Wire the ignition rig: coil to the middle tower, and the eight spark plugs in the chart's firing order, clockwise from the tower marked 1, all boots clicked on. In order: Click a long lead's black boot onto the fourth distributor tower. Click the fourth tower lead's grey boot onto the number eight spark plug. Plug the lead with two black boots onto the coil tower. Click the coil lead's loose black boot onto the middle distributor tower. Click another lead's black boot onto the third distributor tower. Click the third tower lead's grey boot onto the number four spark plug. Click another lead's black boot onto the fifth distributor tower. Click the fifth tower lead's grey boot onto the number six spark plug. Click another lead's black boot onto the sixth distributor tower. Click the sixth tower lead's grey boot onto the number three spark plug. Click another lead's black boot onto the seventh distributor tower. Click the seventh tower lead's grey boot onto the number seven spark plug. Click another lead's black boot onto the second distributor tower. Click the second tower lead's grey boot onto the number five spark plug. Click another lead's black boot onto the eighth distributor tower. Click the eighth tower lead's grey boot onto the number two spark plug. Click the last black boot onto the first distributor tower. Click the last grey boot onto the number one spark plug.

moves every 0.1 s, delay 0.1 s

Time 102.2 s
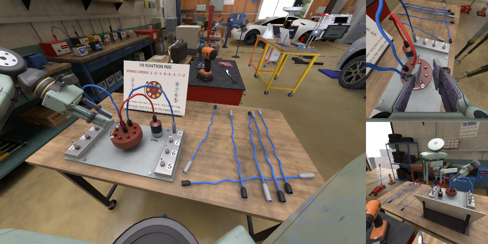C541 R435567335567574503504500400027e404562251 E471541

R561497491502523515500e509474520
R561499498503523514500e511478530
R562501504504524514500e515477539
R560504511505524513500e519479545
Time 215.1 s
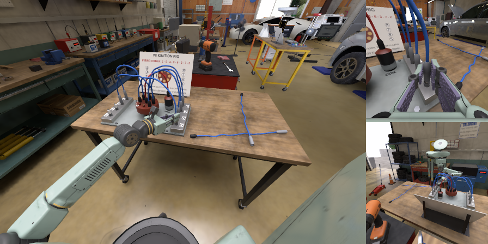C541 R489595372563524574576501435016e405599251 E471541

hold
hold
R501505501499500501500
R500502501500500500500
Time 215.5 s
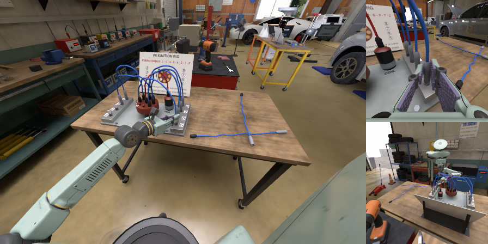C541 R489597372564524573575500434016e406601251 E471541

R500500501
R500497500500500500500
hold
hold
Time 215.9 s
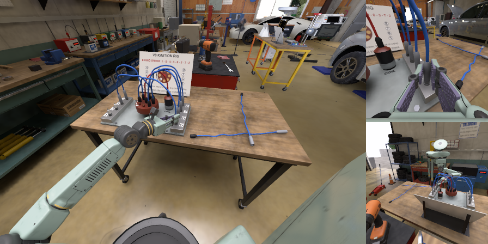C541 R489597372564524573575500434016e406601250 E471541

R500500500500500500500
hold
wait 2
R500500500500500500517
hold
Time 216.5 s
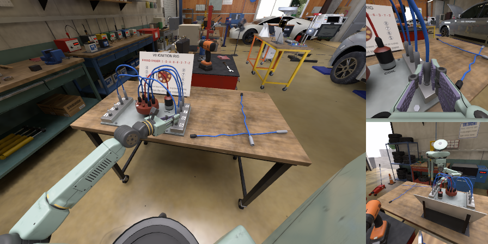C541 R489597372564524573575500434016e406600250 E471541

hold
hold
hold
hold
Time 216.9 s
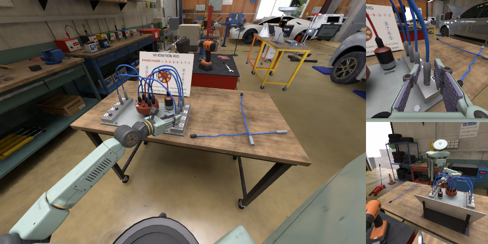C541 R489597372564524573575500434033e406600250 E471541

R499499499
R497496497501500499500
R495492495
R492488490
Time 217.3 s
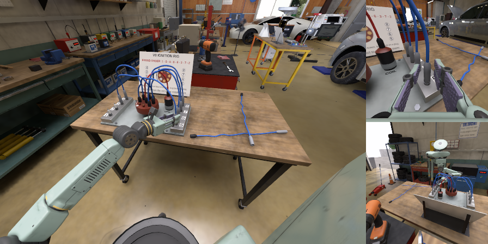C541 R488595371564523573576500434033e406601249 E471541

R490483486498502502500
R492478484496506504500
R499477484493511507500
R508479487490517511500
